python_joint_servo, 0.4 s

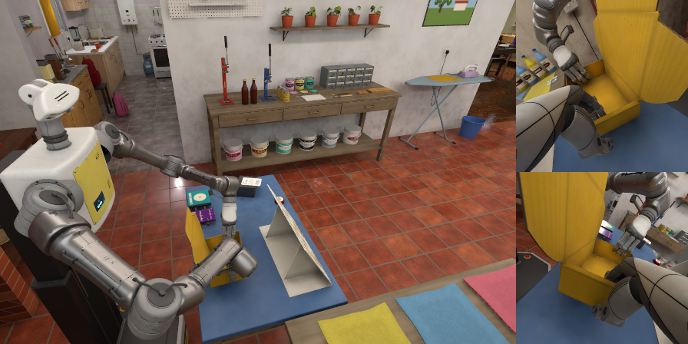R joints 56 48 -76 95 103 -49 -48, 558 -129 855, -13 0 -99, -6 100 0, 12, tips 16 35 133, 25 62 134, 6 62 132, -11 65 130. L joints 30 35 -40 101 75 -74 -38, 542 115 858, -12 -2 -99, -6 100 -1, 37, tips 14 -25 134, 24 -78 135, 7 -78 134, -11 -79 131. Torso joints 832. Base. Camera 570 -867 1821, 11 83 -54, 99 -13 0
right.servo_j([0.969, 0.834, -1.321, 1.656, 1.794, -0.852, -0.846])
right.gripper.move(0.012)
right.move_thumb(0.016, 0.035, 0.133)
right.move_index(0.025, 0.062, 0.134)
right.move_middle(0.006, 0.062, 0.132)
right.move_ring(-0.011, 0.065, 0.130)
left.servo_j([0.531, 0.608, -0.691, 1.757, 1.310, -1.286, -0.669])
left.gripper.move(0.037)
left.move_thumb(0.014, -0.025, 0.134)
left.move_index(0.024, -0.078, 0.135)
left.move_middle(0.007, -0.078, 0.134)
left.move_ring(-0.011, -0.079, 0.131)
torso.move(0.832)
base.move(0.000, 0.000, 0.000)

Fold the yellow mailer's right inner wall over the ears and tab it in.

right.servo_j([0.969, 0.835, -1.321, 1.654, 1.792, -0.852, -0.846])
right.gripper.move(0.013)
right.move_thumb(0.016, 0.034, 0.133)
right.move_index(0.025, 0.064, 0.134)
right.move_middle(0.006, 0.063, 0.132)
right.move_ring(-0.011, 0.067, 0.131)
left.servo_j([0.539, 0.621, -0.683, 1.779, 1.317, -1.301, -0.649])
left.gripper.move(0.036)
left.move_thumb(0.015, -0.024, 0.134)
left.move_middle(0.007, -0.076, 0.134)
left.move_ring(-0.012, -0.078, 0.131)
